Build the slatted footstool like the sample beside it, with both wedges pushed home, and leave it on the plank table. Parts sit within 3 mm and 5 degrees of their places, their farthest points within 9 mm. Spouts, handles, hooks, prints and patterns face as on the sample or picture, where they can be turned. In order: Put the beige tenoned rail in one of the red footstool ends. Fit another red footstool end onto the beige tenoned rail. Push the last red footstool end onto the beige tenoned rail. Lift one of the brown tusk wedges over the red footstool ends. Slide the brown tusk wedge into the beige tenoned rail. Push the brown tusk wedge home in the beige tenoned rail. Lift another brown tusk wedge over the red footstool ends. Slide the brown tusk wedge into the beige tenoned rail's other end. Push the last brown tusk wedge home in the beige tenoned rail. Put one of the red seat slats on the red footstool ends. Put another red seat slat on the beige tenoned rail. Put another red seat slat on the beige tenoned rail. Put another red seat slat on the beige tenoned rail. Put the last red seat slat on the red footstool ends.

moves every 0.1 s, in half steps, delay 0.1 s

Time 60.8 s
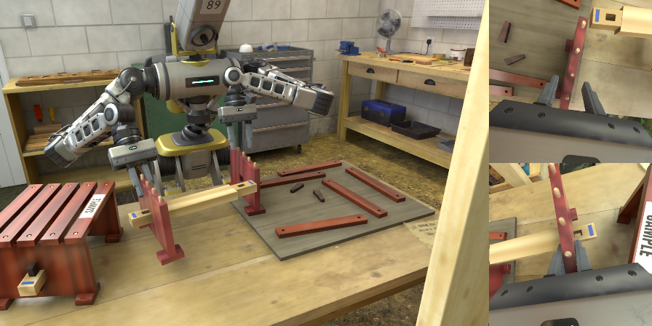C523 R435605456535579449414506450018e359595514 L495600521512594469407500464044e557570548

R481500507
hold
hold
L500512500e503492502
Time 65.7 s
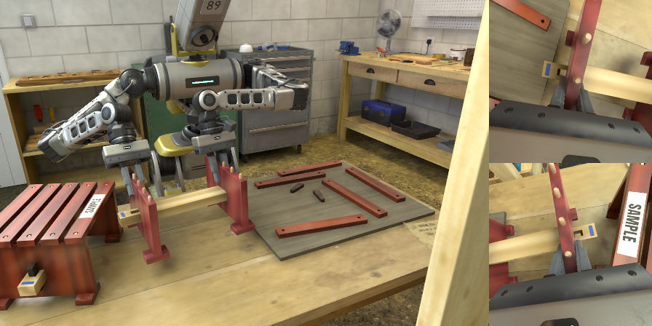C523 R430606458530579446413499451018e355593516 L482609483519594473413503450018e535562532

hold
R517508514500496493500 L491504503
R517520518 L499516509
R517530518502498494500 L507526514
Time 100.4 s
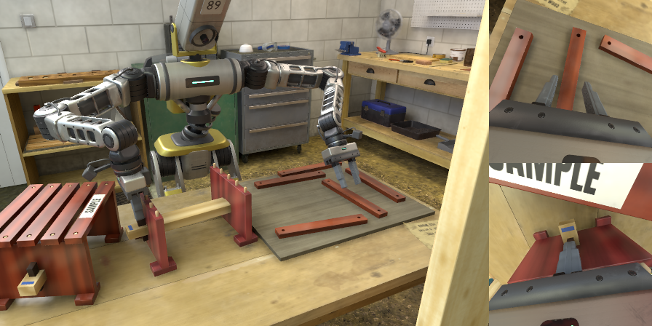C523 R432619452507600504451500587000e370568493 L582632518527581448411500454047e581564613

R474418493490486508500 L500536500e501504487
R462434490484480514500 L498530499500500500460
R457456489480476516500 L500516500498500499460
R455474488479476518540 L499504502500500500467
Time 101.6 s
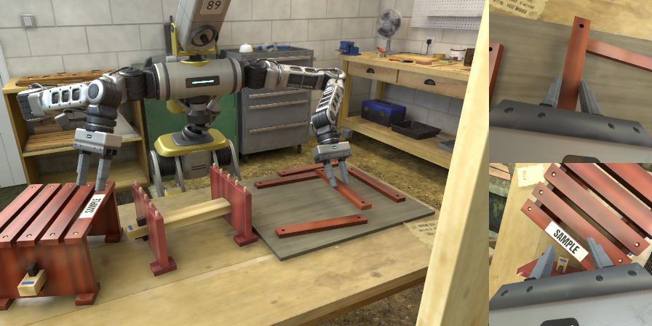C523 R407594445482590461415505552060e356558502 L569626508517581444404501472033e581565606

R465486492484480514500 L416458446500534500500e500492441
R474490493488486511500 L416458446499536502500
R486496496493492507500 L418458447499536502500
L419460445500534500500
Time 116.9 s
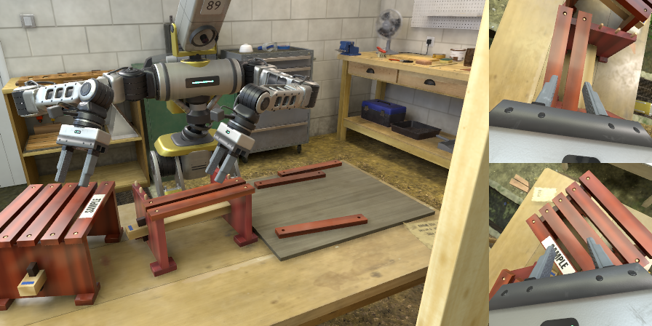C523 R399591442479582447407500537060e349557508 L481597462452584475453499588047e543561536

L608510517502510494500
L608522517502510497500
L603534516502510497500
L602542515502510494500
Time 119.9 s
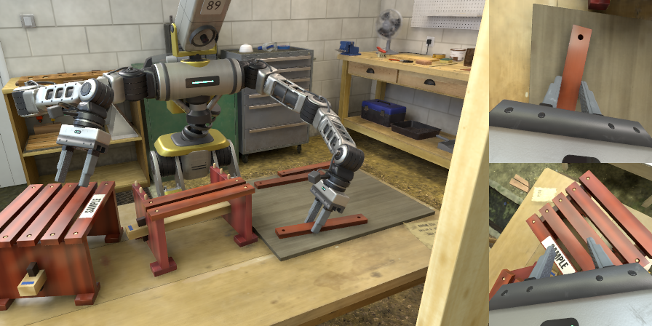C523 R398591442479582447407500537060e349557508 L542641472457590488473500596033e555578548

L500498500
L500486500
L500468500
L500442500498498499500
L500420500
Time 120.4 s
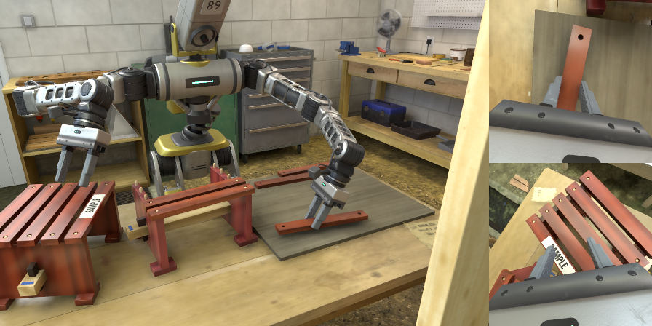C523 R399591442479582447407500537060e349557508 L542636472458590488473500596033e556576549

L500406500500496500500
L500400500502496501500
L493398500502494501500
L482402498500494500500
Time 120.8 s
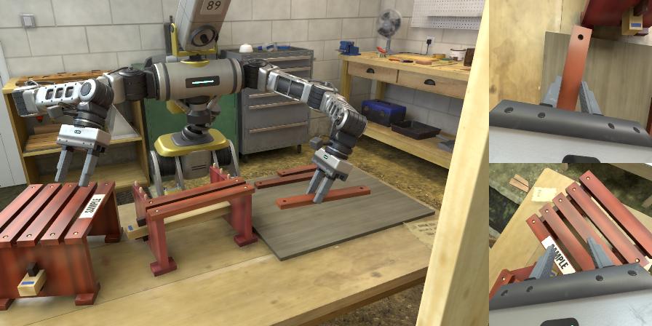C523 R398591442479582447407500537060e349557508 L542615472458590487470500595033e561568551

L457414496500494500500
L433430493500492500500
L414452493500492500500
L403472492499494502500
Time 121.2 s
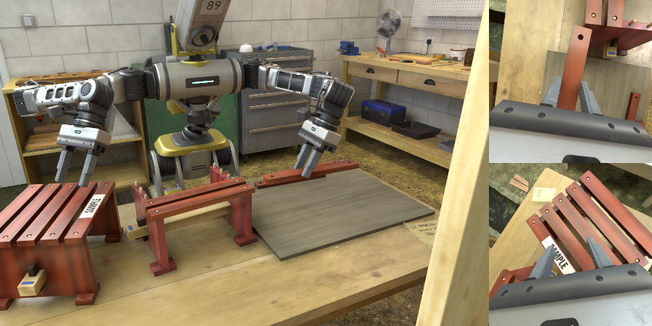C523 R398591442479582447407500537060e349557508 L531598471459590484464500593033e562560551

L398488492499494502500
L398496492500494500500
L398500492500494500500e467494470
L398502492500494500500e465490470
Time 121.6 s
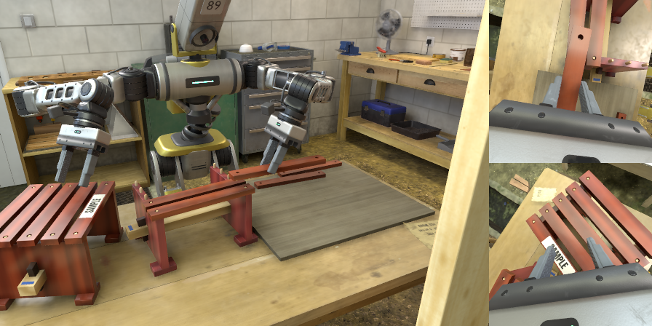C523 R399591442479582447407500537060e349557508 L509595469460590482460500592033e557559546

L398502492500494500500
L398502492500494500500
L398500492499494502500
L398500492499496502500
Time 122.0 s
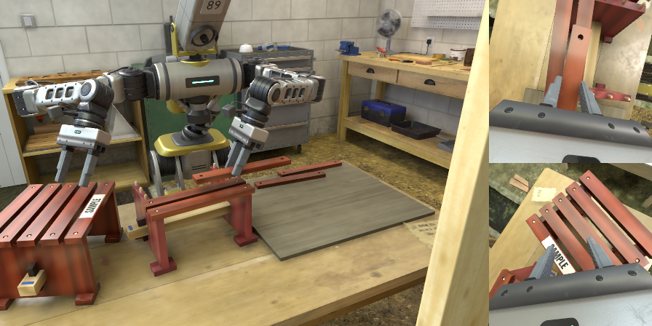C523 R398591442479582447407500537060e349557508 L486596467461590480456500590033e548557539

L398502492500496500500
L401502491500494500500
L407506493500494500500
L421510494500496500500
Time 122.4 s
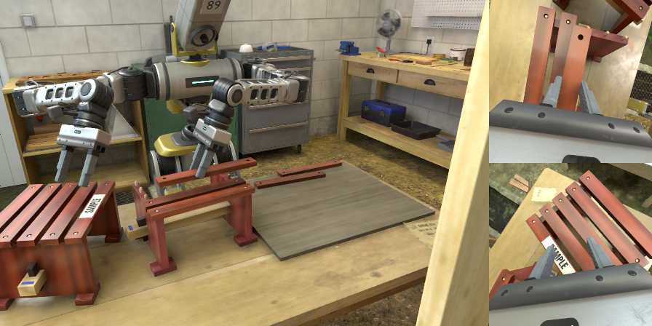C523 R398591442479582447407500537060e349557508 L464596465461590479452500588033e534556532

L447516494
L473520497499498502500
L491514499
L499506502
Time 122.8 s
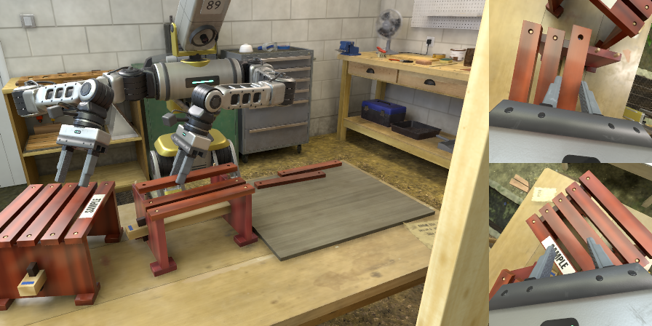C523 R399591442479582447407500537060e349557508 L454600464461590478450500587033e525557529

hold
hold
L501506498501500498500
L501514498
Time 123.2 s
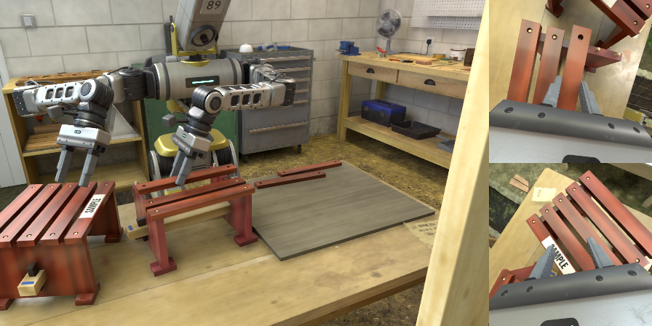C523 R399591442479582447407500537060e349557508 L454601464461590478450500587033e525557529

L500518500
L502518501
L502516501
L502518501
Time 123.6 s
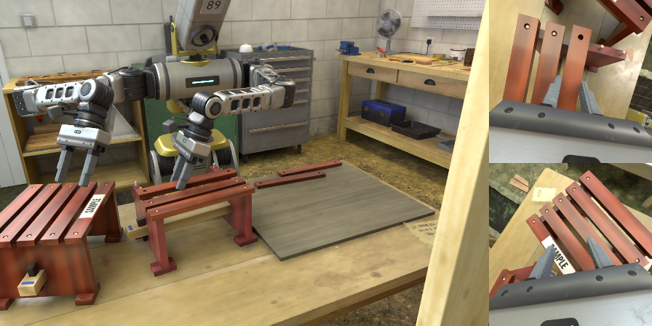C523 R398591442479582447407500537060e349557508 L454604464461590478450500587033e525559529

L502520501
L502520501
hold
hold
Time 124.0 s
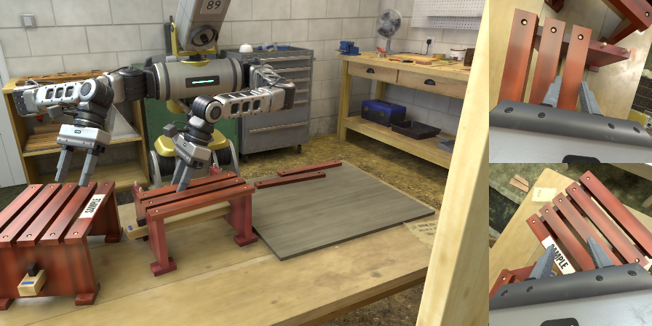C523 R398591442479582447407500537060e349557508 L454606464462590478450500587033e525560529

hold
L500506500
L499502502501500498510
L499500502501500498504
L502498501
L512494508
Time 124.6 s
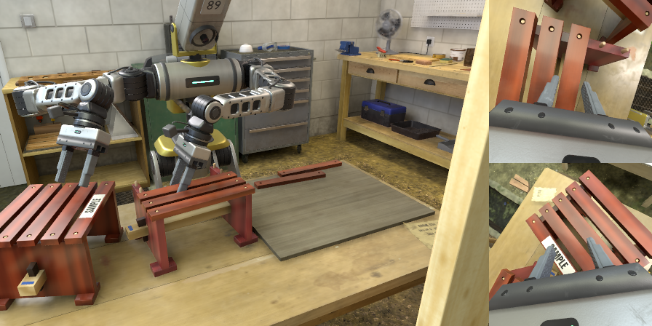C523 R398591442479582447407500537060e349557508 L454606465462590478450500587037e525560529

L523490512
L533484519
L538478522
L532474521
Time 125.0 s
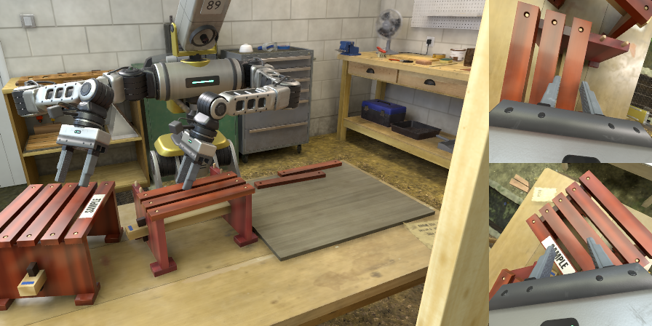C523 R398591442479582447407500537060e349557508 L458604467462590478450500587037e530559530

L526472519499500502510
L538472537
L555478559501502503500
L566488575501504503500
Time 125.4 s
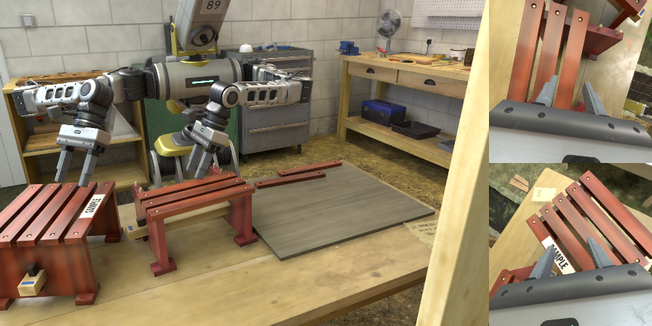C523 R398591442479582447407500537060e349557508 L466598473462590477450501587047e540557534

L569498582501506503500
L571502586500506504500
L571506586500506504500
L571512586499506502500
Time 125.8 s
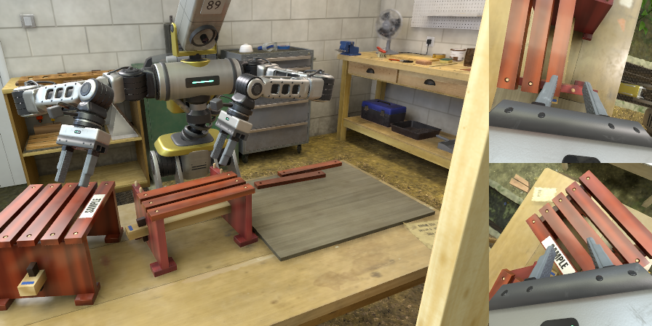C523 R398591442479582447407500537060e349557508 L481597490458588478453500588047e559558548

L569518585499506502500
L567526584500506504500
L569532582500506504500
L568538579501506503500
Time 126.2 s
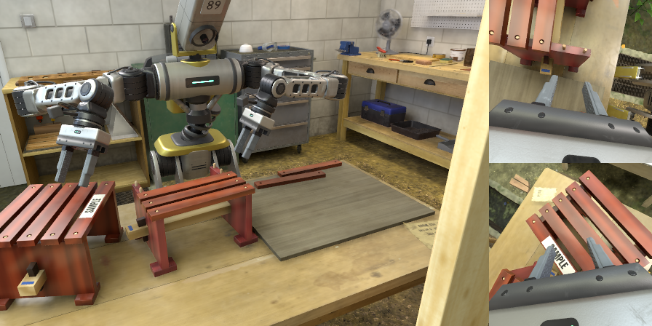C523 R398591442479582447407500537060e349557508 L496600509456587478457500590047e574562568

L564542579501506503500
L562548578500506504500
L563550576498506503500
L562552573499506502500
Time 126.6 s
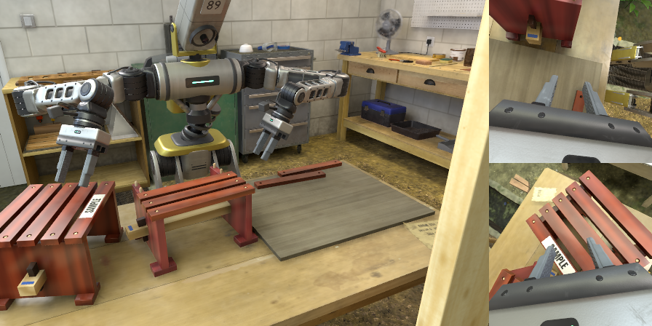C523 R398591442479582447407500537060e349557508 L511609526452585479461500592047e581565595

L561554572501504503500
L557556567501504503500
L549554557499504502500
L531548537
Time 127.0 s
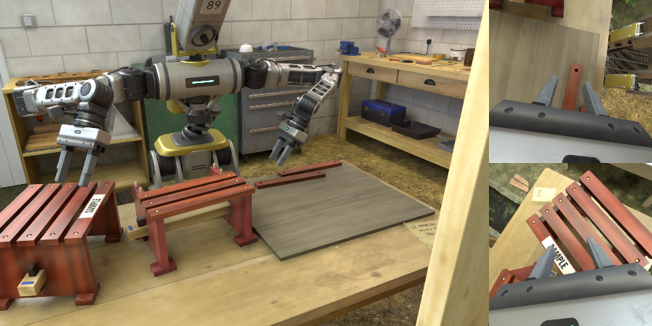C523 R398591442479582447407500537060e349557508 L524621542449584480464500593047e580561618

L514538519500502500500
L506520506
hold
hold
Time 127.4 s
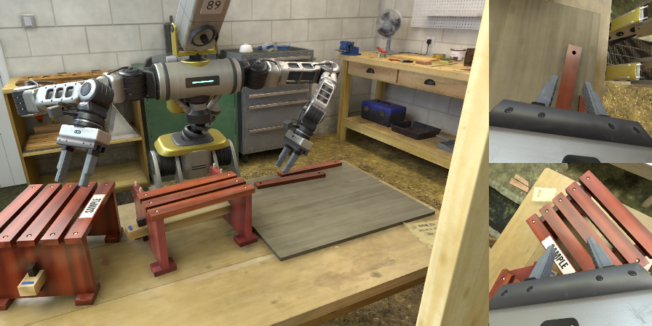C523 R398591442479582447407500537060e349557508 L528629547449584480465500594047e579560623

hold
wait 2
L499500497
hold
hold
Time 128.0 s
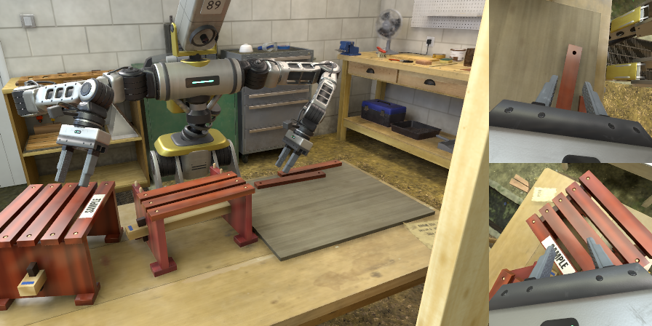C523 R399591442479582447407500537060e349557508 L528629547449584481465500594047e579560623

hold
L500512500
L500526500501500503500
L500538500
L501542498
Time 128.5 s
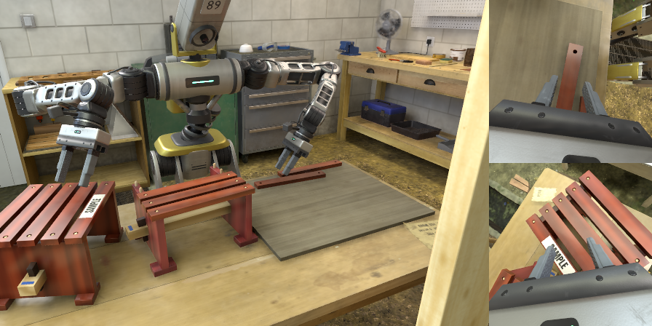C523 R398591442479582447407500537060e349557508 L528632547448583481465500594047e579561622

L500538500
L502528501
L502516501
L500506500
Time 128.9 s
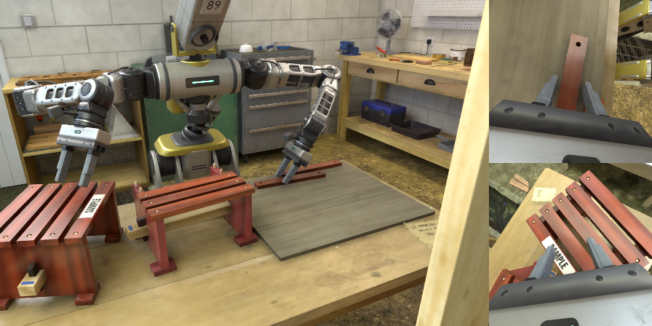C523 R399591442479582447407500537060e349557508 L528640547448583481465500594047e579564619

hold
L500500500500500500460
L500500500500500500460
L500500500500500500461
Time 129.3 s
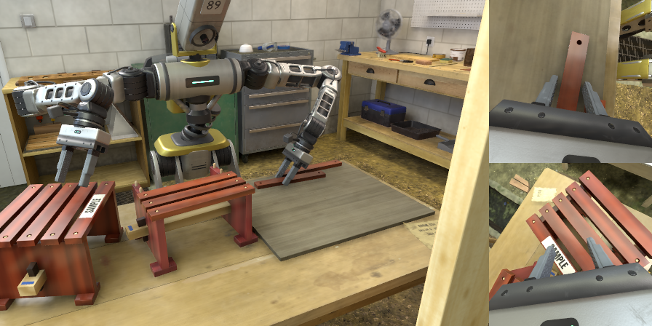C523 R398591442479582447407500537060e349557508 L528641547448583481465500594039e579564619

hold
L500496500
L498484499
L495468497
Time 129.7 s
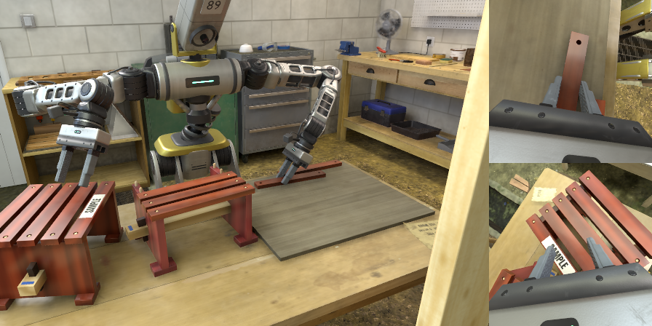C523 R399591442479582447407500537060e349557508 L528640547448583481465500594033e579564619

L480450487
L464436475500498500500
L447432464500496500500e507502459
L435432456500496500500e510504440
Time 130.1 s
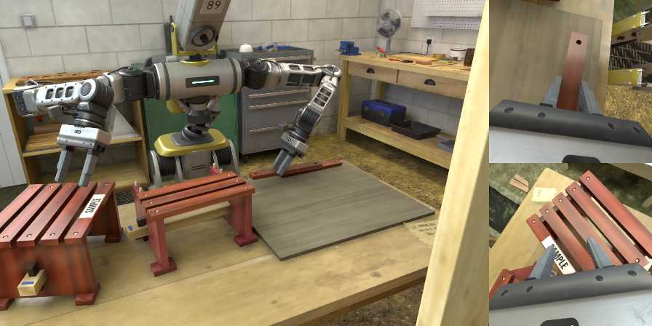C523 R398591442479582447407500537060e349557508 L523628543448583480464500593033e580563618

L432434454500496500500
L430438453
L431438451499496502500
L431436451500496500500
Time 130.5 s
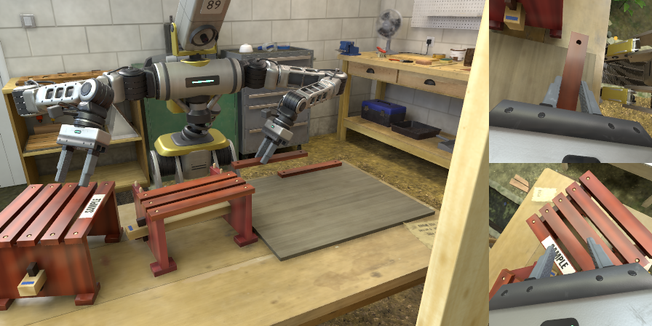C523 R399591442479582447407500537060e349557508 L508614533449583479462500592033e581565603

L430438453500496500500
L430440450499494502500e477482395
L429446445499494502500
L428452442500496500500
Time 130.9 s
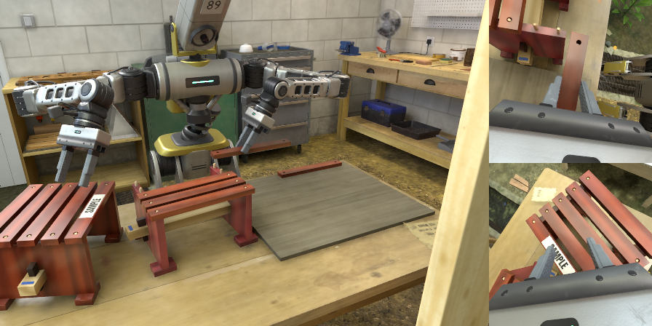C523 R399591442479582447407500537060e349557508 L492601522450583477458500591033e578564580

L427462436500496500500
L427470432499496502500
L428480427499496502500
L430488424500496500500
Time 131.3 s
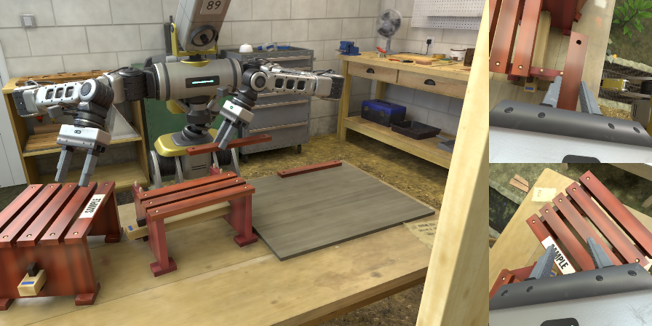C523 R399591442479582447407500537060e349557508 L476593507450583476456499590033e568560557

L431498422498494499500
L434508422
L436514418499496502500
L438516420499496502500
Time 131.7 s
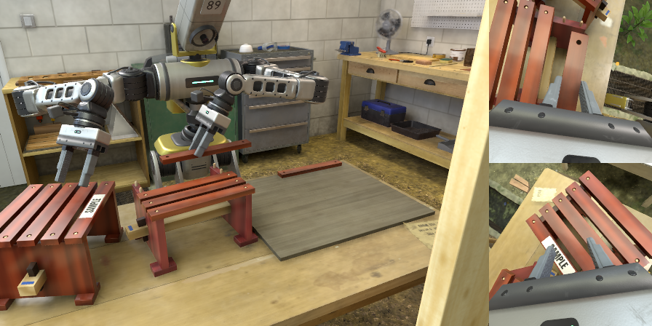C523 R398591442479582447407500537060e349557508 L461593490451584475453500588033e552558541

L442518424499496502500
L451522435497496501500
L469526456
L486526477500498500500
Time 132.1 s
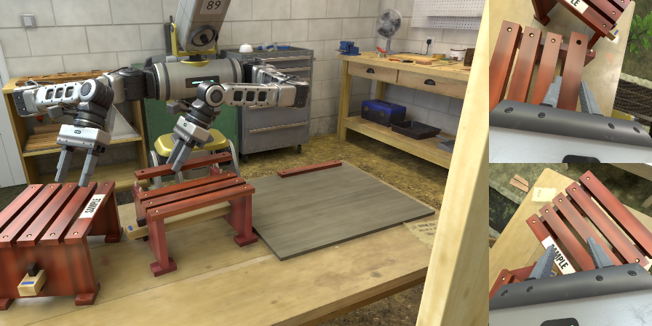C523 R398591442479582447407500537060e349557508 L448597475452583473451500587033e535560532

L497518491
hold
hold
hold
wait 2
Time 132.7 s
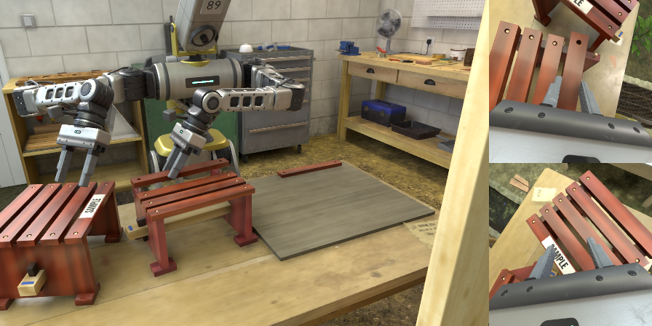C523 R398591442479582447407500537060e349557508 L447600474452583473450499587033e532562531

L502500501
hold
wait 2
L500508500498500499500
L500516500
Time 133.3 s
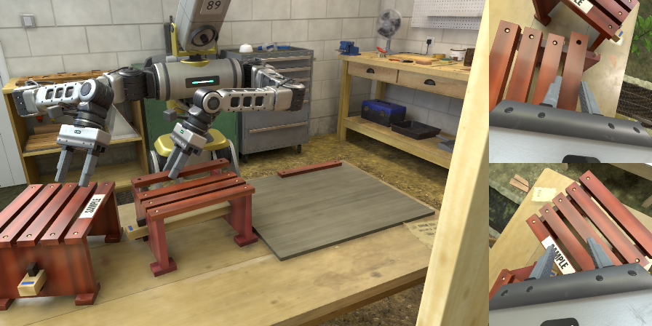C523 R398591442479582447407500537060e349557508 L448600474452583473450499587033e532562531

L500518500
L500516500
L500516500
L502518501
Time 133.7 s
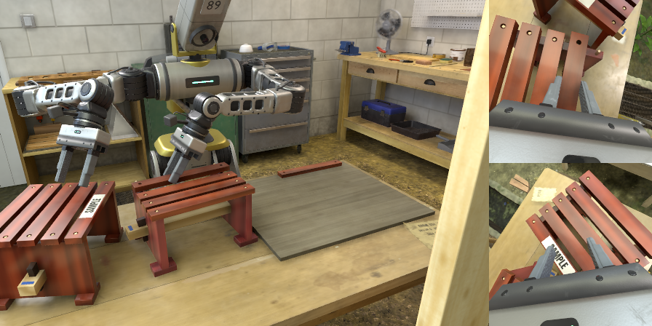C523 R398591442479582447407500537060e349557508 L447603474452583472450500587033e532563531

L502520501
L502520501
hold
hold
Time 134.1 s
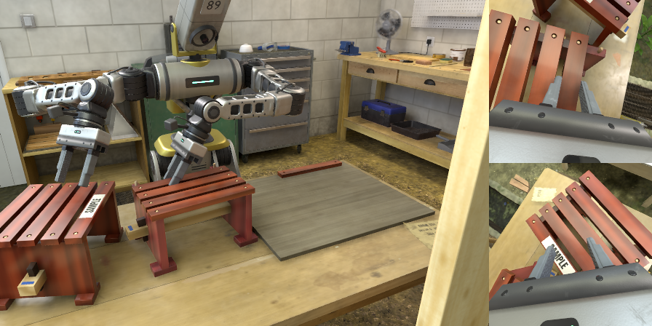C523 R398591442479582447407500537060e349557508 L447606474452583472450500587033e532565532

hold
L502506501
L499502502501500498510
L499500502501500498504
L502500501
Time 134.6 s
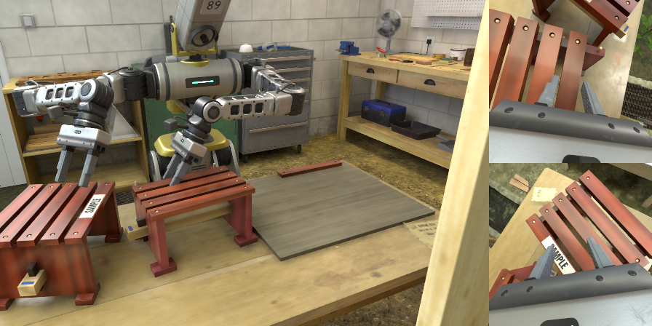C523 R398591442479582447407500537060e349557508 L447606474452583472450500587043e532565532

L512494508
L523490512
L533484519
L538478522
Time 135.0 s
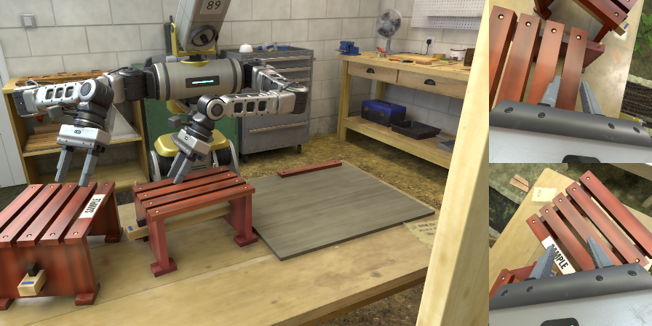C523 R398591442479582447407500537060e349557508 L451605476452583472450500587037e535564532

L533474519e535484515
L526472519500500500510e529482514
L539472535e546486525
L560478555502502501500e568492542
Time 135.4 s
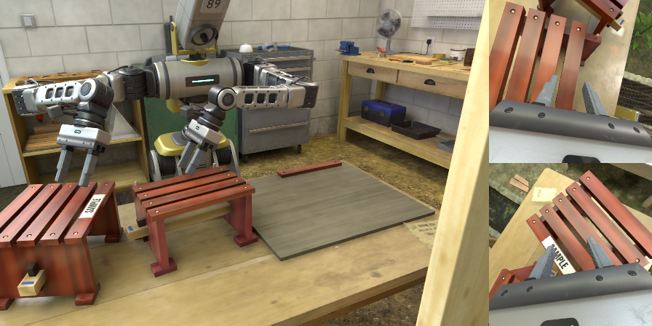C523 R398591442479582447407500537060e349556508 L458599481452583472450501587047e543561536

L573490568e579496555
L576498575501502498500
L578506579501504498500
L578514579
